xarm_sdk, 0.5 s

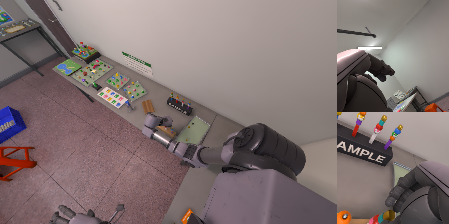R 411 -346 165, 0 0 -100, -46 -89 0, 21, tips 15 29 125, 22 65 125, 5 65 125, -11 40 65, -27 38 58. L 443 257 384, 75 26 -61, -59 -17 -79, 96, tips 15 12 123, 26 -105 124, 5 -106 125, -16 -106 122, -40 -102 103. Base. Camera 197 -56 983, 28 -42 -87, -83 -55 0
right.set_servo_cartesian([410.8, -346.5, 164.5, -179.9, 0.0, -27.5])
right.set_gripper_position(187)
right.move_thumb(15.0, 28.8, 124.5)
right.move_index(22.1, 65.1, 125.3)
right.move_middle(5.0, 64.9, 125.5)
right.move_ring(-11.3, 40.1, 65.0)
right.move_little(-27.2, 38.3, 58.1)
left.set_servo_cartesian([443.0, 257.4, 383.5, -127.5, 1.7, -72.0])
left.set_gripper_position(850)
left.move_thumb(15.0, 12.0, 123.1)
left.move_index(25.9, -105.4, 124.4)
left.move_middle(5.0, -106.2, 125.3)
left.move_ring(-16.1, -106.3, 121.7)
left.move_little(-39.7, -102.0, 103.2)
base.move(0.0, 0.0, 0.0)

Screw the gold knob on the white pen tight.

right.set_servo_cartesian([410.8, -345.1, 163.6, -179.6, 0.3, 0.6])
right.set_gripper_position(189)
right.move_thumb(15.1, 29.0, 124.5)
right.move_index(22.1, 64.7, 125.3)
right.move_middle(5.0, 64.8, 125.5)
right.move_ring(-11.4, 39.9, 65.9)
right.move_little(-27.4, 38.0, 59.4)
left.set_servo_cartesian([443.1, 257.4, 383.8, -127.5, 1.7, -72.0])
base.move(0.1, 0.0, 0.0)
